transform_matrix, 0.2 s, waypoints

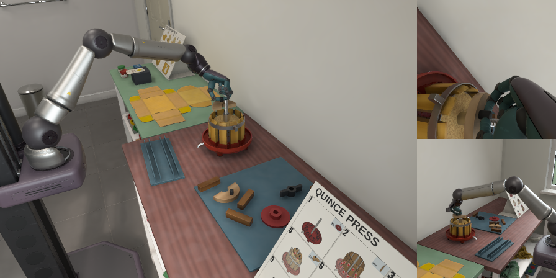R 726 40 194, -11 -54 -83, 98 -19 0, 3, tips 18 34 106, 20 58 108, 6 45 63, -10 43 56, -22 42 51. Base. Camera 258 -1008 736, 30 79 -53, 92 -38 -5
matrix: 0.160 0.981 -0.109 0.726 0.816 -0.193 -0.544 0.040 -0.555 -0.002 -0.832 0.194; gripper: 0.003; thumb: 0.018 0.034 0.106; index: 0.020 0.058 0.108; middle: 0.006 0.045 0.063; ring: -0.010 0.043 0.056; little: -0.022 0.042 0.051
base: 0.000 0.000 0.000

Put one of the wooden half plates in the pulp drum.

matrix: 0.159 0.981 -0.107 0.726 0.817 -0.192 -0.543 0.041 -0.554 -0.001 -0.833 0.177; gripper: 0.001; thumb: 0.018 0.039 0.104; index: 0.019 0.051 0.105; ring: -0.010 0.044 0.056; little: -0.021 0.041 0.052
base: 0.000 -0.001 0.000
